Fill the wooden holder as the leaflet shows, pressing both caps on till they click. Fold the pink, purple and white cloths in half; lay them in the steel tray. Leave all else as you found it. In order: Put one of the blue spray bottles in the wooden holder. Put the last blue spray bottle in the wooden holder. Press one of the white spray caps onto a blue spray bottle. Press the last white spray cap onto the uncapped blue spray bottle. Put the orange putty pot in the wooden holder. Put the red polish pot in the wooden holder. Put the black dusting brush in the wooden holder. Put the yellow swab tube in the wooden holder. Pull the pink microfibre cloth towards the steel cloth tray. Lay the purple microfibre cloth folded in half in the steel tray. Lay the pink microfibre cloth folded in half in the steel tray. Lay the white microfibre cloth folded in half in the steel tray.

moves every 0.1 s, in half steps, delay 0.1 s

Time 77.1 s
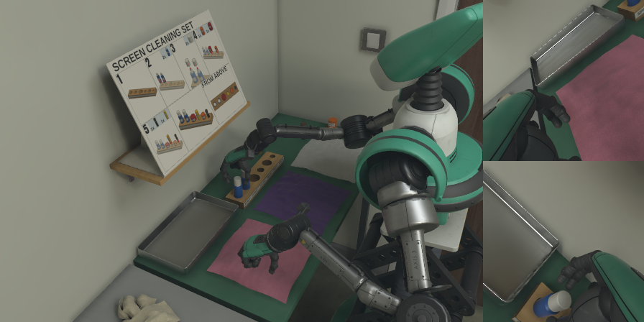C535 R486737554500600498406500534045t515517624i524576625m506576625r490540566l479539559e587710576 L503741462501600500587500450047t515484624i524423625m507422625r490460566l478461560e582702388

R500476500
R502476501
R503476503t500497500i500503500m500503500
R503480505t500494500i500506500m500506500
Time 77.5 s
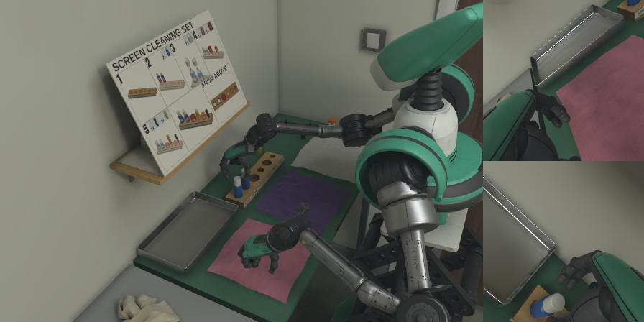C535 R486732554500600498406501534045t515517624i524576625m506576625r490540566l479539559e586709576 L503741462501600500587500450047t515484624i524423625m507422625r490460566l478461560e582702388

R508484506502500500500
R515486513504502499500
R523486519506504499500
R531488528505504497500
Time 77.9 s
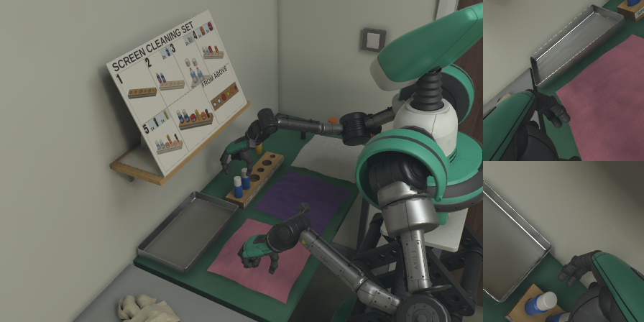C535 R488728556500600500406500535056t515511624i524582625m506582625r490540566l479539559e587708578 L503741462501600500587500450047t515484624i524423625m507422625r490460566l478461560e582702388

R539490534505504497500
R542492539505504497500
R545496543506504499500
R548500546505504497500e540504538
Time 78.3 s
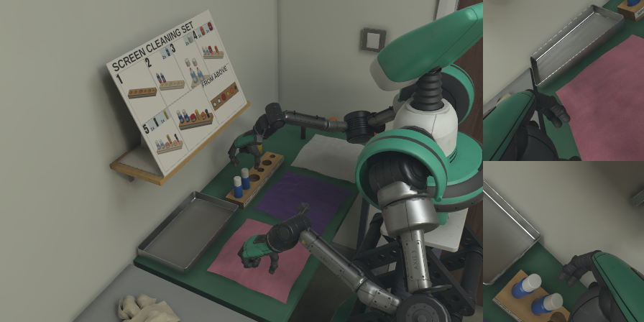C535 R496726564502600504408500538056t515511624i524582625m506582625r490540566l479539559e594710584 L503741462501600500587500450047t515484624i524423625m507422625r490460566l478461560e582702388

R551500550505504497500
R554500553505502497500
R557500557503502497500
R562502563505504497500
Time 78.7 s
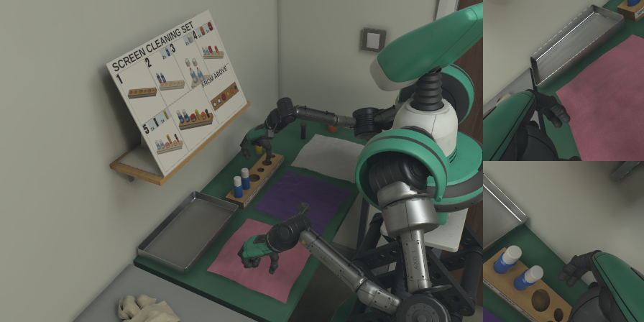C535 R507726574503600508408500540056t515511624i524582625m506582625r490540566l479539559e604711591 L503741462501600500587500450047t515484624i524423625m507422625r490460566l478461560e582702388

R566502569505504497500
R568504572505504497500
R571504574505502497500
R574506577505502497500
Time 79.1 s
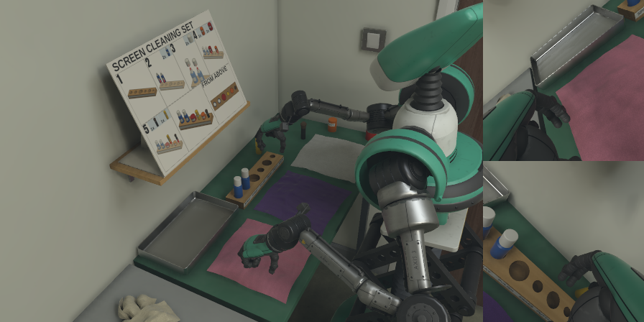C535 R521727589505599511410500543056t515511624i524582625m506582625r490540566l479539559e619710599 L503741462501600500587500450047t515484624i524423625m507422625r490460566l478461560e582702388

R574506579505504497500e587474537
R575506581505504497500
R575506581505504497500
R572506580505504497500
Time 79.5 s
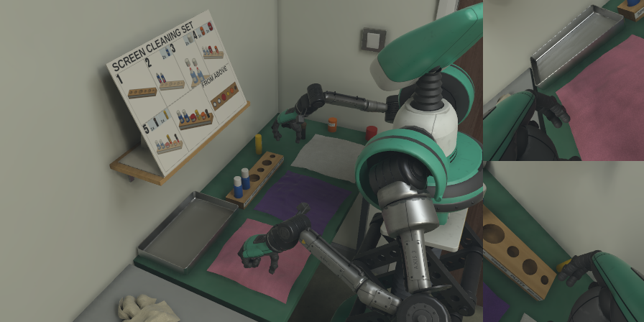C535 R534728603507599514410500544056t515511624i524582625m506582625r490540566l479539559e633706605 L503741462501600500587500450047t515484624i524423625m507422625r490460566l478461560e582702388

R572506580505504497500
R570508578505504497500
R565508575505504497500
R562508572505504497500
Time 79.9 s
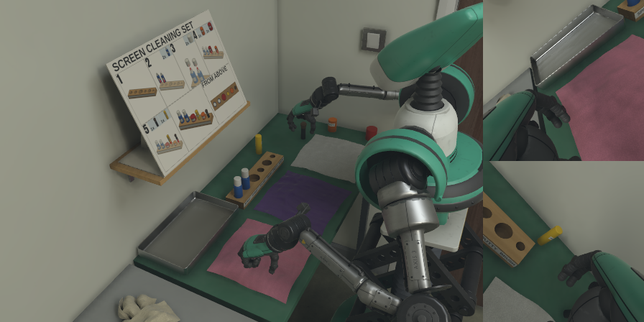C535 R551730622510598518412500547056t515511624i524582625m506582625r490540566l479539559e654693609 L503741462501600500587500450047t515484624i524423625m507422625r490460566l478461560e582702388

R557508569505504497500
R554508563505502497500
R549508558505502497500
R543508553e529438501
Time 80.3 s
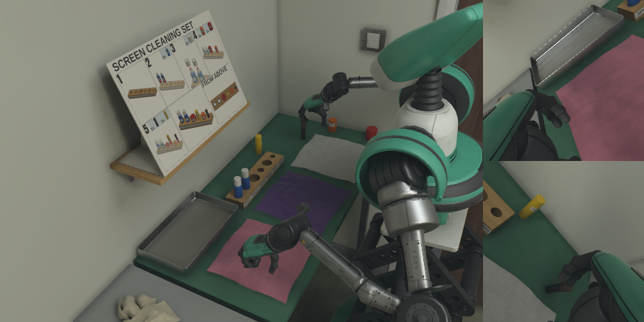C535 R563732636512597522413500549056t515511624i524582625m506582625r490540566l479539559e664678611 L503741462501600500587500450047t515484624i524423625m507422625r490460566l478461560e582702388

R539510550e526486490
R536514547e526522481
R537518545e524532480
R534516541
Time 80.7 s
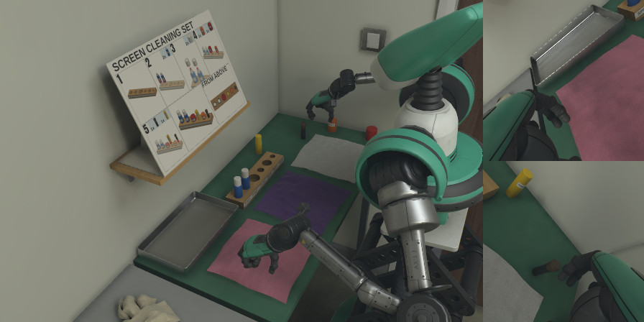C535 R570735646513597522413500549056t515511624i524582625m506582625r490540566l479539559e669678608 L503741462501600500587500450047t515484624i524423625m507422625r490460566l478461560e582702388

R532516538
R527516535
R524516531
R521516528
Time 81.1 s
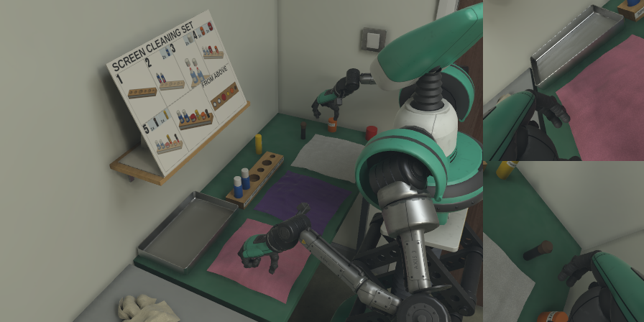C535 R577738654513597522413500549056t515511624i524582625m506582625r490540566l479539559e672682605 L503741462500600500587500450047t515484624i524423625m507422625r490460566l478461560e582702388

R519514526
R518514524
R515512521
R512510518
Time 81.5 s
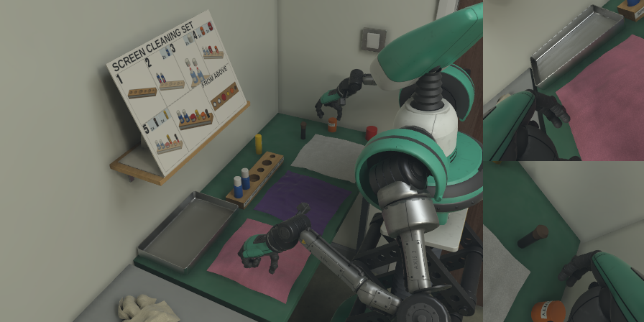C535 R580741659513597522413500549056t515511624i524582625m506582625r490540566l479539559e673684604 L503741462501600500587500450047t515484624i524423625m507422625r490460566l478461560e582702388

R510508514
R506506509
R503502503
hold
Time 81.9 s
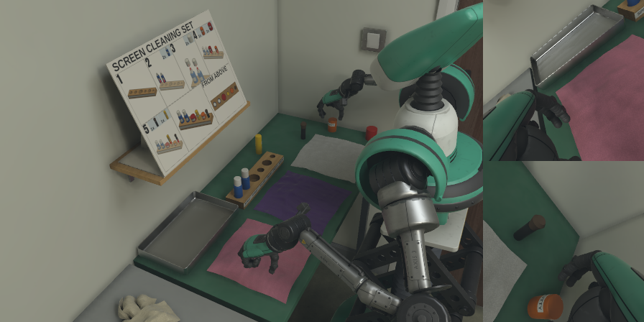C535 R582743661513597522413500549056t515511624i524582625m506582625r490540566l479539559e673684604 L503741462501600500587500450047t515484624i524423625m507422625r490460566l478461560e582702388

hold
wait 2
R498500500
hold
hold
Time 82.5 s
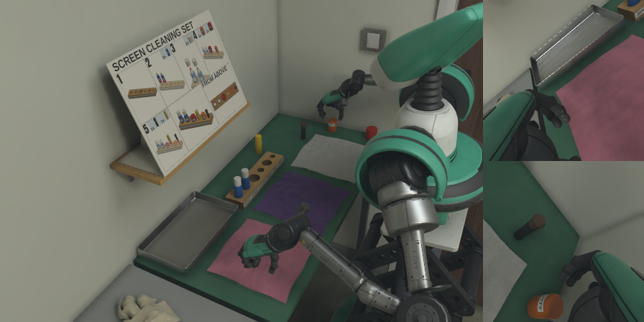C535 R582743661513597522413500549056t515511624i524582625m506582625r490540566l479539559e673684604 L503741462501600500587500450047t515484624i524423625m507422625r490460566l478461560e582702388

hold
R502502500
R502506501
R503512503
R503514505
R505514505500502502500
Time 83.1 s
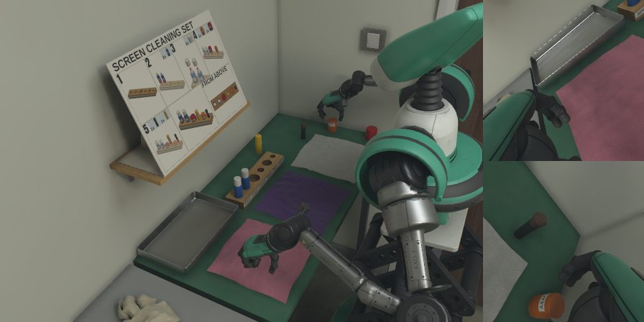C535 R582744662513597522413501549056t515511624i524582625m506582625r490540566l479539559e673684604 L503741462501600500587500450047t515484624i524423625m507422625r490460566l478461560e582702388

R505516505
R507516503
R505514503
R503512503
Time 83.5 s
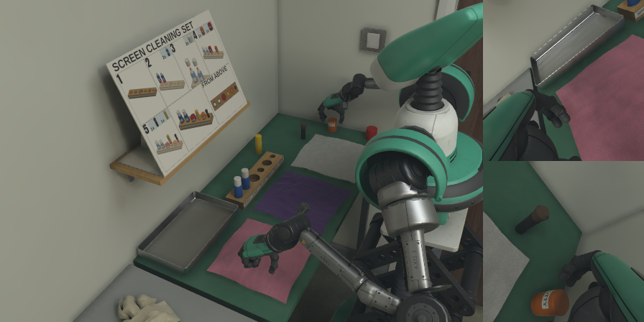C535 R583747663513597522413500550056t515511624i524582625m506582625r490540566l479539559e673685604 L503741462501600500587500450047t515484624i524423625m507422625r490460566l478461560e582702388

R503510503502500500500e500494502
hold
hold
hold
